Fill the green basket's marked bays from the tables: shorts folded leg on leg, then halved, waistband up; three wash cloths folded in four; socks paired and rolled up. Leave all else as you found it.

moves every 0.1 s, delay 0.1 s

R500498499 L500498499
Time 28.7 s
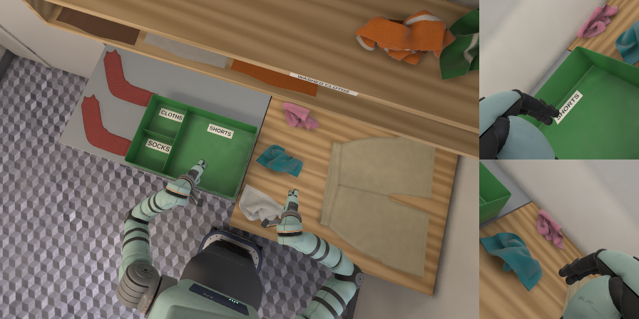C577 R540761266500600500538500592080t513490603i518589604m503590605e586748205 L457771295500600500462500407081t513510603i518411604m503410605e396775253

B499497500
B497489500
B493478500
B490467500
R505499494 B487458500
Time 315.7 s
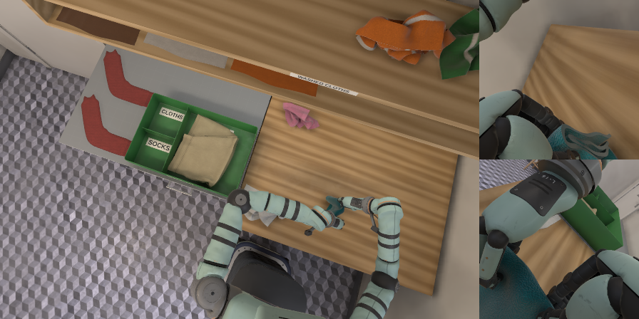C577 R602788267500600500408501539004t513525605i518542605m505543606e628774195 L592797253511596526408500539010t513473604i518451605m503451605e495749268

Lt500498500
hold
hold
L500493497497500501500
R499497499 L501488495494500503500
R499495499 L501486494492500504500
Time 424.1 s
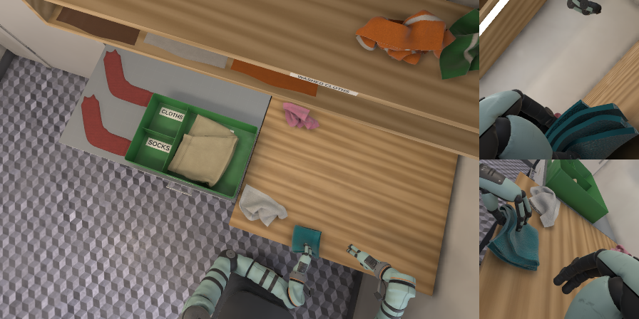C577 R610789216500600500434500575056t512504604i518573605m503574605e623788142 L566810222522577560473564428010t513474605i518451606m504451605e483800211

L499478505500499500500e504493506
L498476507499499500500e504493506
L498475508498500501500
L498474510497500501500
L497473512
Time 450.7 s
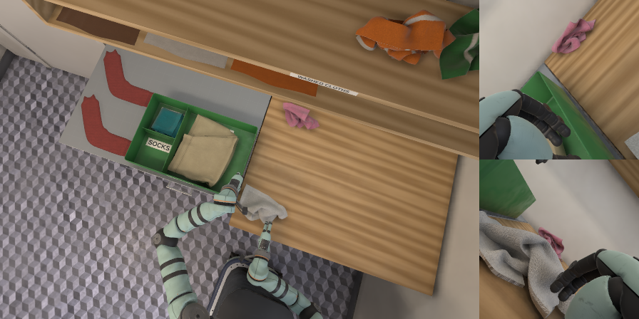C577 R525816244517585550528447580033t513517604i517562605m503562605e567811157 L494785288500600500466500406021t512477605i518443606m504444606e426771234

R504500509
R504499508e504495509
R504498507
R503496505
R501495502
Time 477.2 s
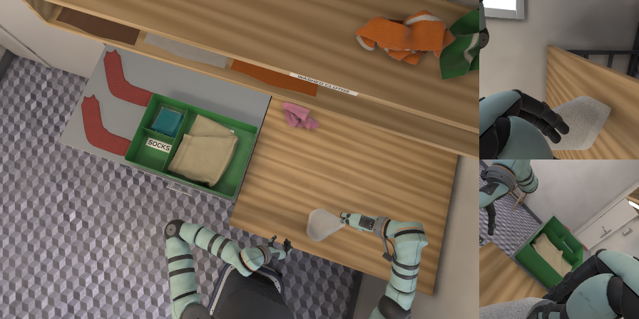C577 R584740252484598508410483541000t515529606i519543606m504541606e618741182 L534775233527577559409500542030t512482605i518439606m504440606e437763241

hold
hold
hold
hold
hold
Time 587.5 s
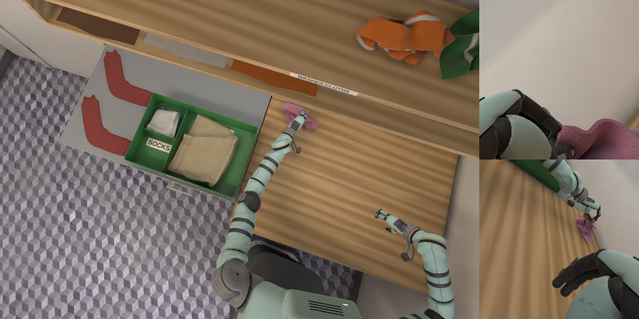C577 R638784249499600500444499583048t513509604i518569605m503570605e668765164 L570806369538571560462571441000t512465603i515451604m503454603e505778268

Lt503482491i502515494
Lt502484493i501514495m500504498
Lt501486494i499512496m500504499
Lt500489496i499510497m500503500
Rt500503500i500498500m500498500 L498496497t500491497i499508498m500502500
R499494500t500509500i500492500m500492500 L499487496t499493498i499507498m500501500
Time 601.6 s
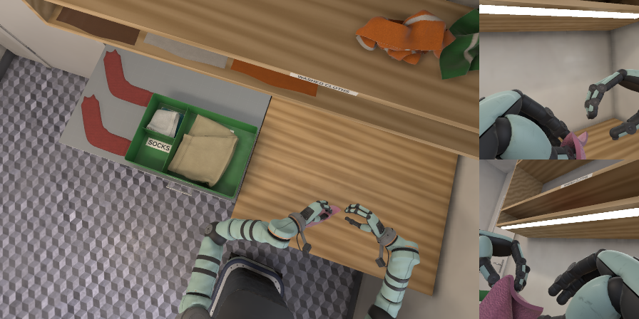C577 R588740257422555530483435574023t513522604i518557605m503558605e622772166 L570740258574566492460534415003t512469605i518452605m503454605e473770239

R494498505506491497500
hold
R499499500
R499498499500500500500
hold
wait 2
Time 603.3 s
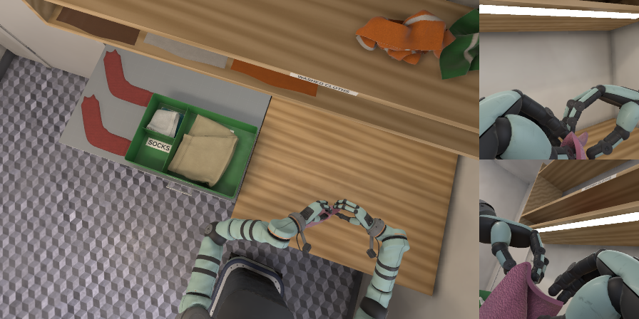C577 R580745260421556526473431568023t513522604i518557605m503558605e616774172 L570740258574566492460534415003t512469605i518452605m503454605e473770239

hold
Rt500502500i500497500m500497500
Rt500504500i500495500m500495500
Rt500504500i500495500m500495500
Rt500504500i500495500m500495500
Rt500504500i500495500m500495500
Rt500504500i500495500m500495500
Rt500504500i500496500m500496500
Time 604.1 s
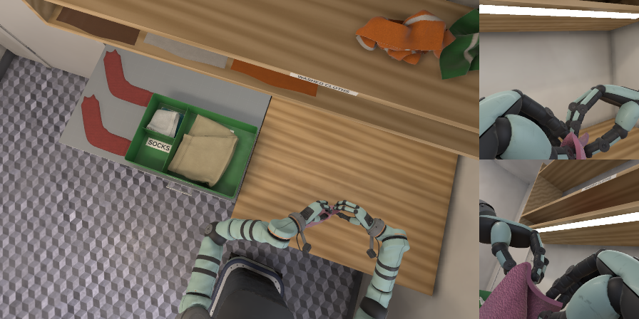C577 R580745260421556526473431568012t513526604i518551605m503551605e616774172 L570740258574566492460534415003t512469605i518452605m503454605e473770239

Rt500502499i500498499m500499499
Rt501510496i500492497m500496498
Rt502517493i499488495m500494497
Rt502521491i499486494m501493497
Rt503522490i499485493m501493497
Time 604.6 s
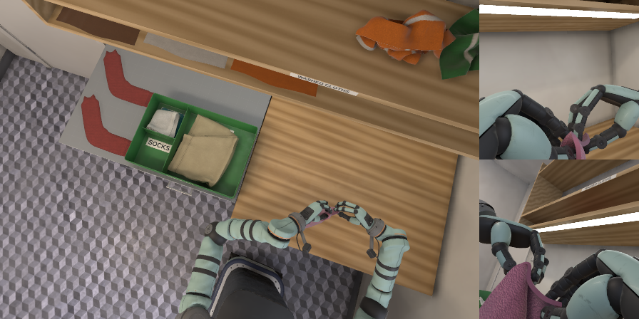C577 R580745260421556526473431568001t513532603i518545605m503546604e616774172 L570740258574566492460534415003t513469605i518452605m503454605e473770239

Rt503521491i499486494
Rt502519492i499487494m500495498
Rt502517493i500488495
Rt502515494i500489495
Rt502513496i501491497m500496499
Rt502511496i501492497m500497499
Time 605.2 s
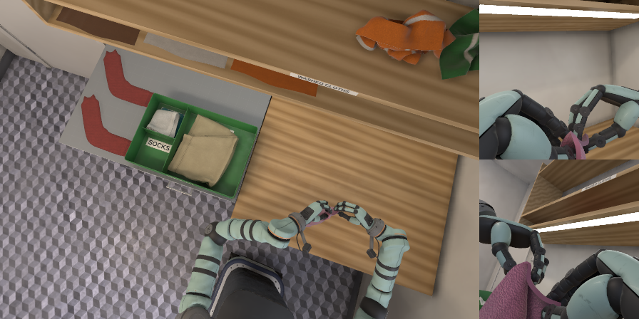C577 R580745260421556526473431568001t513532604i517546605m504545604e616774172 L570740258574566492460534415003t513469605i518452606m503454605e473770239

Rt501510497
Rt501508498i500493498
Rt500506498i500495498m500498499
Rt500505498
Rt500504499i500496499m500499500 Lt500499500i499500500m500499501
Rt500503499i499497499 Lt500504500i500496500m500495501
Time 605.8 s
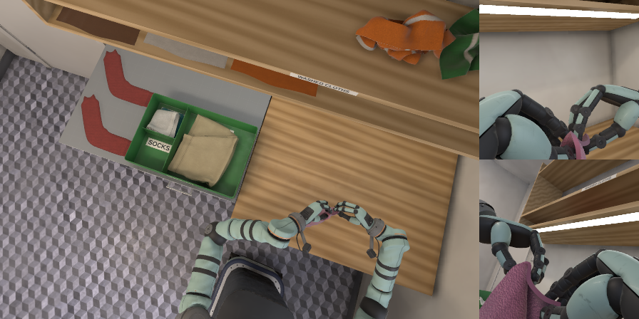C577 R580745260421556526473431568001t513532604i518546605m504546605e616774172 L570740258574566492460534415003t513469605i518452606m503454605e473770239

Rt500505499i499496499 Lt500508500i500492500m500491500
Rt500504499 Lt500509500i500492500m501491500
Rt500503499i500497499
Ri500498499 Lm500497500
Rt500502499
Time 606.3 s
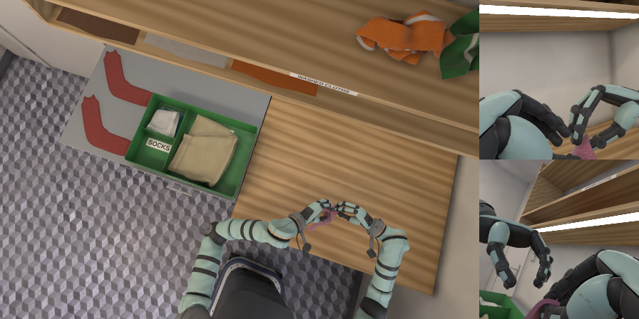C577 R580745260421556526473431568002t513531604i518545606m504546605e616774172 L570740258574566492460534415022t512478605i518444606m504444606e473770239

hold
Rt500502500
Rt500504499i500497499
Rt500505499m500498499
hold
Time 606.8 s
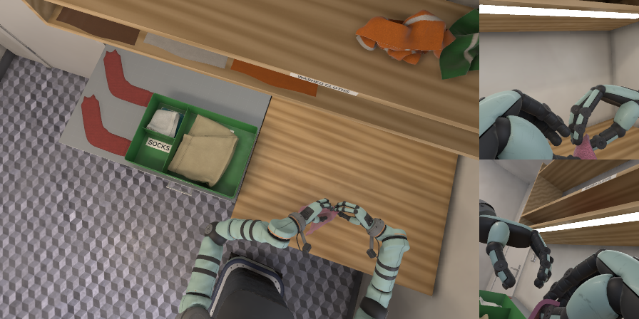C577 R580745260421556526473431568002t513531605i518545605m504545605e616774172 L570740258574566492460534415023t512479605i517443606m503443605e473770239

Rt500503499m500499499
Ri499498500m500499500
Rt500502500
Ri500499500
hold
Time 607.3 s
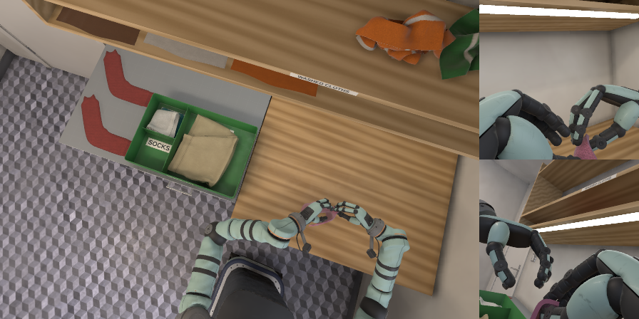C577 R580745260421556526473431568002t512530605i517545606m504545605e616774172 L570740258574566492460534415023t512479605i517443606m503443605e473770239

R500498499i500498499 L494494500
R501497498 L486486501
R502496497500500499500 L482483501501500500500
R502497497499501498500 L484487499503501501500
R502497497497503497500 L487492497505503502500
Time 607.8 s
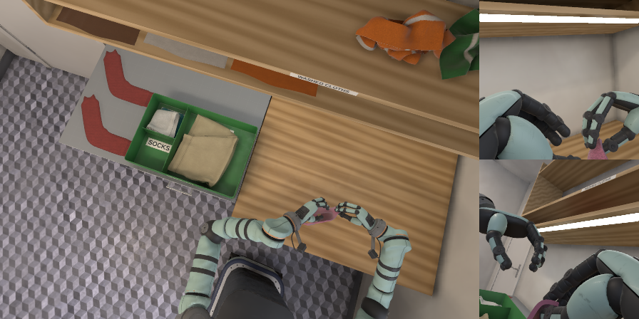C577 R581744260422557526473432568002t512530605i518545605m504545605e616773172 L564735259574567492460535415023t512479605i517443606m503443605e470768240

R502496497496505496500 L490496496509505503500
R501495497495506495500 L491500495511506504500
R501495497495507494500 L491501494512507504500
R500496497495507494500 L491502494512507504500
R500496497494507494500 L492503494512507504500
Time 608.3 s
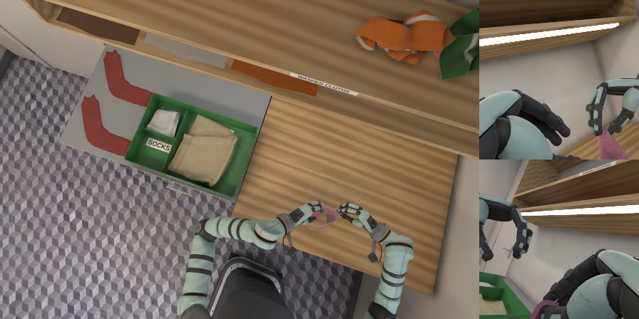C577 R583743259429565528474439575002t512530605i518545605m504545605e621770169 L560735257570572498450546426023t512479605i517443606m503443605e464767242

R501495496494507494500 L492504494512507505500
R500495496494507494500 L492504494512508505500
R500495496494507494500 L493505493513508504500
R500495496494507494500 L493506492513508504500
R499495496494508493500 L493507492513508505500
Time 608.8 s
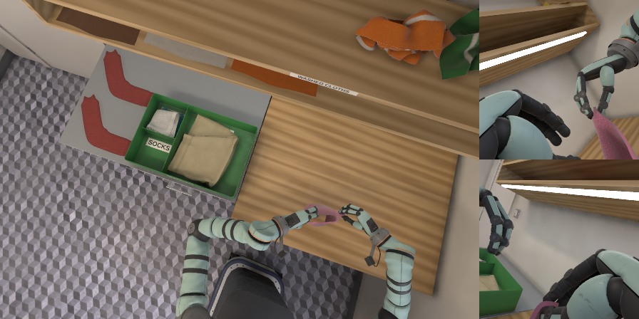C577 R584742257442576529480453586002t512530605i518544605m504545605e626762166 L555739254563577507436557449023t512479605i517443606m503443605e458768242

R499495496494508493500 L493507492514507505500
R499496496494508493500 L493507491514507505500
R499496496493508493500 L494508491513508505500
R499495497493507494500 L495508491513508505500
R499496497494507494500 L495508491514508505500
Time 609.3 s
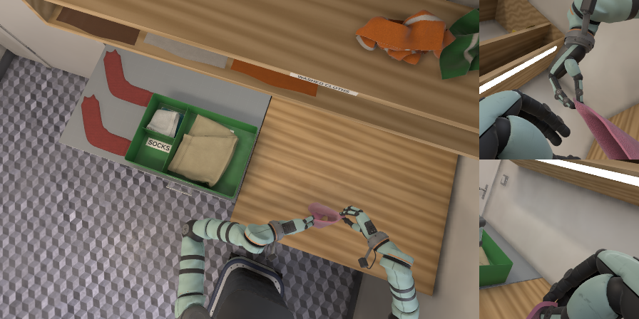C577 R584741256457586526489466593002t512530605i518544605m504545605e629752165 L552744250558579519424561476023t512479605i517443606m503443605e452769241

R499496496494508493500 L495508491514508505500
R499496496493508493500 L495507490513508505500
R499496497493508493500 L496507490513508505500e495504498
R499497497494508493500 L497508490514508505500
R499497497494507493500 L498508489514508505500
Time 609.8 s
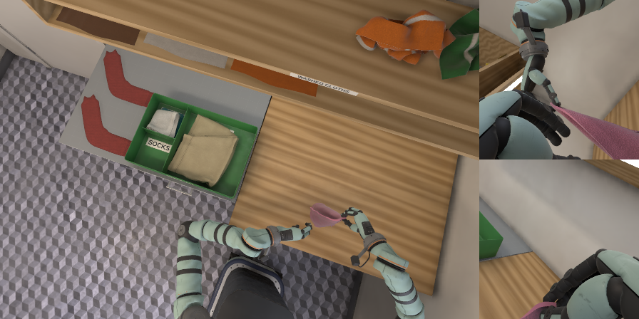C577 R585740254472594520500479598002t512530605i518544605m504545605e629742167 L549749246554578532417556504023t512479605i517443606m503443605e448770240

R499497497493507493500 L499508488513508505500
R499497497493508494500 L499508488513508504500
R499497497494508494500 L499509488513508504500
R498497498494507493500 L500509488513507505500
R498497498494507493500 L501509488513507505500
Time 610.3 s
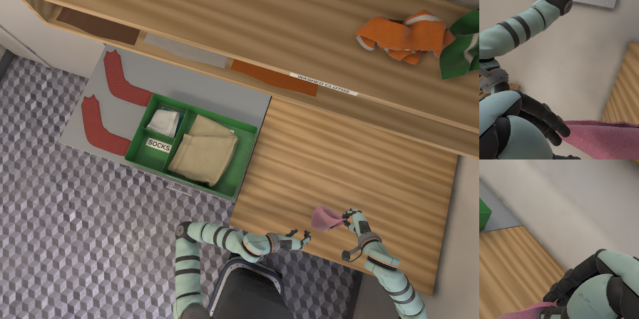C577 R585740253486598511512491599002t512530605i518544605m504545605e627732170 L549755240553572544415544530023t512479605i517443606m503443605e446771240

R499498497494507494500 L502508488513507505500
R499498497494507494500 L502509488512507505500
R499497497494507494500 L502509487512508504500
R499497497495507494500 L503508487512507504500
R498498498495507494500 L503509488512507504500
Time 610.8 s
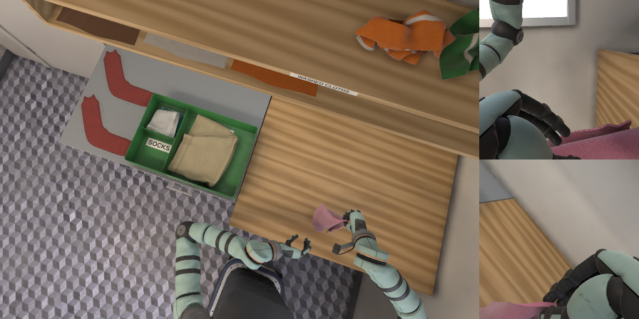C577 R585739252499600500525500597001t512530605i518544605m504545605e623724174 L550760234554565554418527550023t512479605i517443606m503443605e446771240

R499498498494506494500 L503509488511507504500
R499498498494506495500 L503508488511506504500
R498499498495506495500i500499500 L504508488511506504500
R499499497496506495500 L504508489510506504500
R499498497496506495500 L504508489510506504500
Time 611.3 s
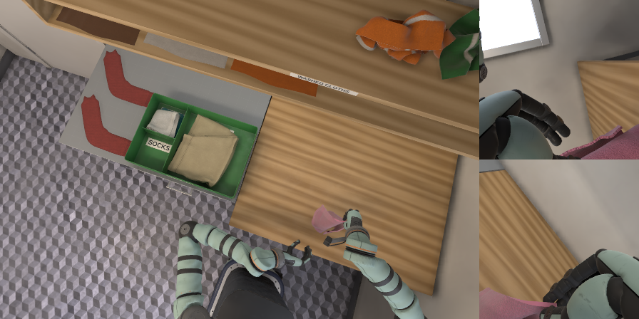C577 R585739251508599490536506593001t512530605i518544605m504545605e617717178 L552765229556557560423510563023t512479605i517443606m503443605e449771240

R498498498496504496500 L503506490507504503500
L501501495503502501500
hold
hold
L500499499
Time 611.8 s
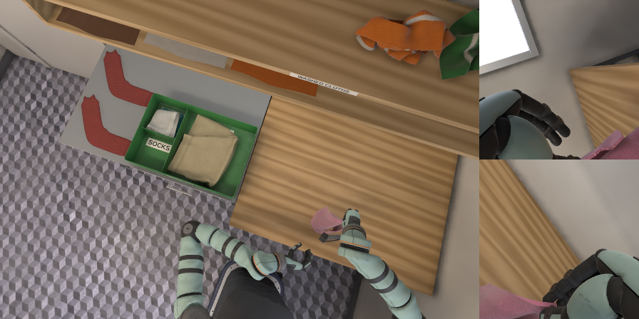C577 R585739251512598485542509590001t512530605i518545606m504545605e614714179 L554768226558553562427500568023t512479605i517443606m503443605e451771240

hold
hold
R501498498 L500499498e502505498
hold
hold
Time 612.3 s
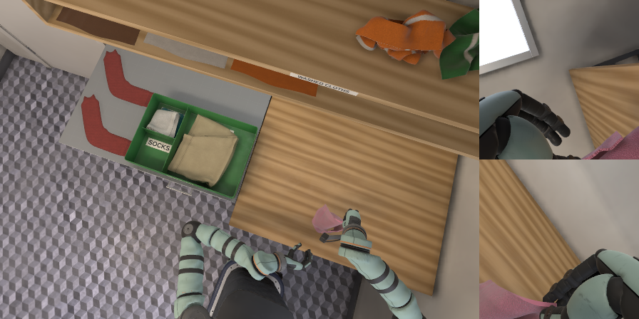C577 R585739250512598485542509590001t512530605i518545606m504545605e614714179 L554768226558553562427500568023t512479605i517443606m503443605e451771240

hold
hold
hold
hold
hold
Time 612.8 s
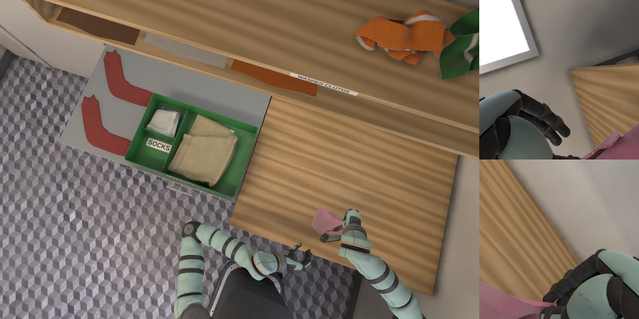C577 R585739250512598485542509590001t512530605i518545606m504545605e614714179 L554768226558553562427500568023t512479605i517443606m503443605e451772240

hold
hold
hold
hold
hold
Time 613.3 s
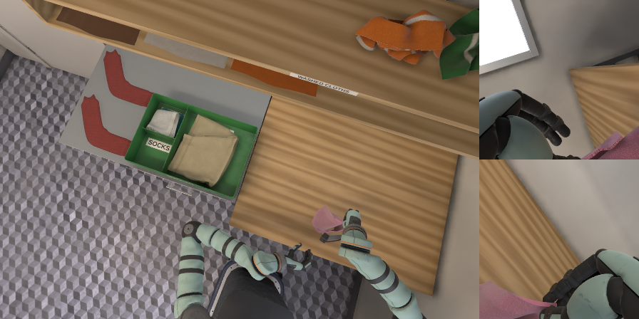C577 R585739250512598485542509590001t512530605i518545606m504545605e614714179 L554768226558553562427500568023t512479605i517443606m503443605e451772240

hold
hold
hold
hold
hold
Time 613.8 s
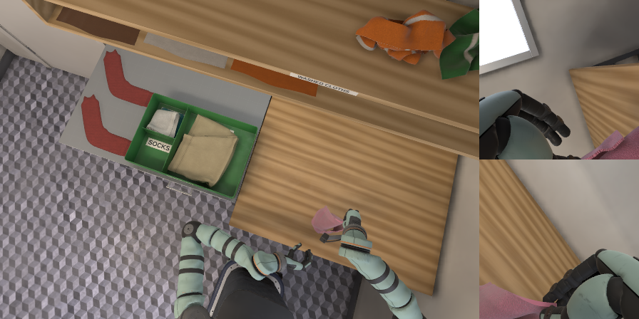C577 R585739250512598485542509590001t512530605i518545606m504545605e614714179 L554768226558553562427500568023t512479605i517443606m503443605e451772240

hold
hold
hold
hold
hold
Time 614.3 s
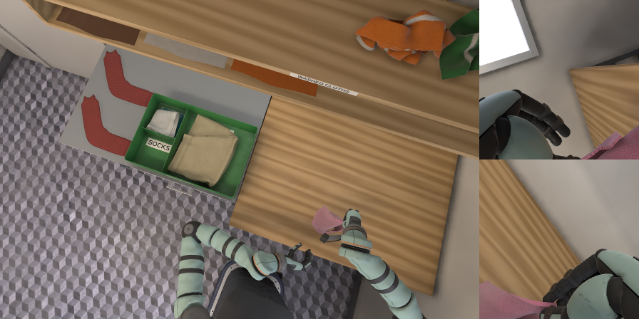C577 R585739250512598485542509590001t512530605i518545606m504545605e614714179 L554768226558553562427500568023t512479605i517443606m503443605e451772240

hold
hold
hold
hold
hold
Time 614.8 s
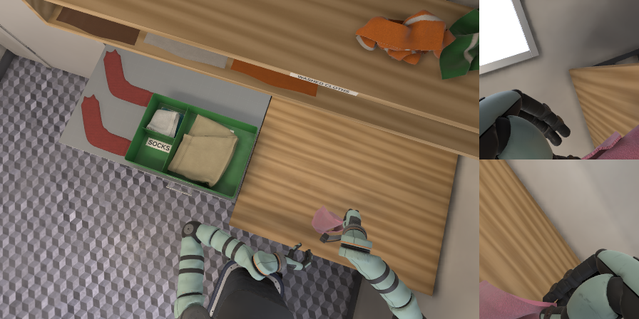C577 R585739250512598485542509590001t512530605i518545606m504545605e614714179 L554768226558553562427500568023t512479605i517443606m503443605e451772240

hold
hold
hold
hold
hold
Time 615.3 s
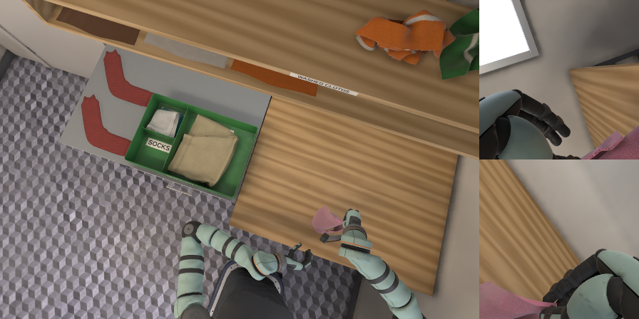C577 R585739250512598485542509590001t512530605i518545606m504545605e614714179 L554768226558553562427500568023t512479605i517443606m503443605e451772240

hold
hold
R499498499498500497500 L501500498
R499498499496499495500 L503502497
R499499499495499494500 L503503497500501500500
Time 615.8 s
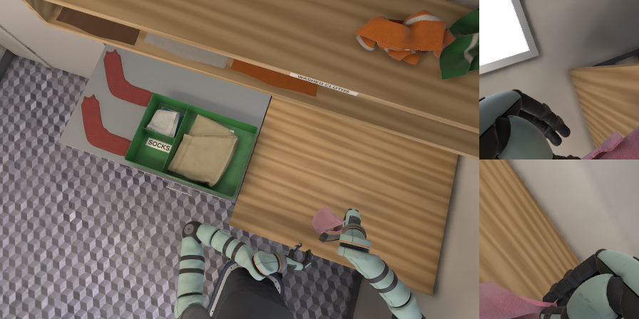C577 R585739250515597483542510590001t512530605i518545606m504545605e613713180 L555768225558553562427500568023t512479605i517443606m503443605e452772240

R498499499495498493500 L503503497
R499499499495498492500 L503503497500501500500
R499499499494498492500 L503503496
R499499499494499492500 L503503496500501500500
R498499499494499491500e488501509 L504503496
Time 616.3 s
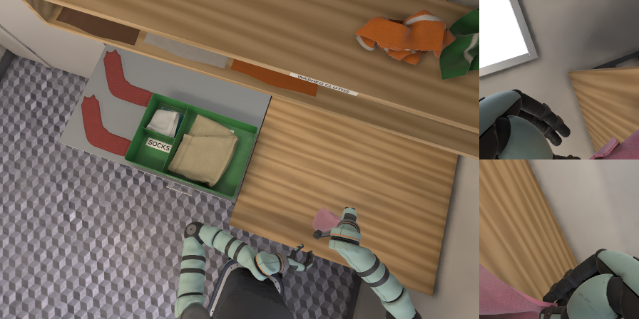C577 R585739250529592473541514590001t512530605i518545606m504545605e608711183 L557771224559553561428500569023t512479605i517443606m503443605e453774239

R499498499494498491500 L504503496500501500500
R499499499494498492500 L504504497
R499499499494498492500 L504504496500501500500
R499500499493498491500 L504503496
R499499499493498491500 L504503496500501500500
